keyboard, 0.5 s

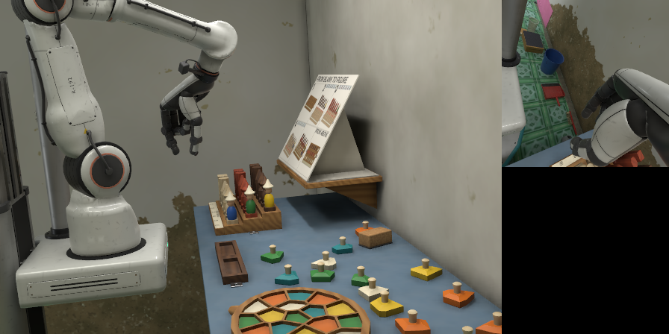R -186 189 1488, 1 100 1, -78 0 62, 24, tips 21 35 176, 22 98 178, 9 62 105, -14 57 94, -30 56 84. Base. Camera 433, -1 17 99, 100 8 0

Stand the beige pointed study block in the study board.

esc
